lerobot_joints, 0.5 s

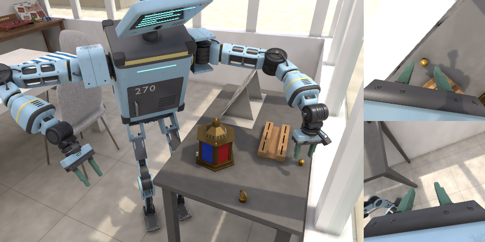R joints 32 98 -41 134 -120 25 18, 381 -346 100, 47 35 -81, 59 -81 0, 50. L joints 109 57 -105 67 -85 70 -6, 556 495 59, 1 0 -100, -27 -96 0, 50. Torso joints 424. Base. Camera 1166 -259 806, -79 28 -55, 36 93 -4
{"right_j1.pos": 32.5, "right_j2.pos": 98.3, "right_j3.pos": -41.2, "right_j4.pos": 133.7, "right_j5.pos": -120.3, "right_j6.pos": 25.4, "right_j7.pos": 18.1, "right_grip.pos": 45, "left_j1.pos": 109.1, "left_j2.pos": 56.7, "left_j3.pos": -105.5, "left_j4.pos": 66.8, "left_j5.pos": -84.7, "left_j6.pos": 69.8, "left_j7.pos": -6.3, "left_grip.pos": 45, "t1.pos": 423.8, "forward.pos": 0.0, "left.pos": 0.0, "turn_left.pos": 0.0}

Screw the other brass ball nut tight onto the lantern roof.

{"right_j1.pos": 32.5, "right_j2.pos": 98.3, "right_j3.pos": -41.2, "right_j4.pos": 133.7, "right_j5.pos": -120.3, "right_j6.pos": 25.3, "right_j7.pos": 18.1, "right_grip.pos": 45, "left_j1.pos": 105.2, "left_j2.pos": 54.9, "left_j3.pos": -105.4, "left_j4.pos": 63.8, "left_j5.pos": -84.5, "left_j6.pos": 66.4, "left_j7.pos": -7.4, "left_grip.pos": 45, "t1.pos": 423.8, "forward.pos": -0.1, "left.pos": 0.1, "turn_left.pos": 0.0}
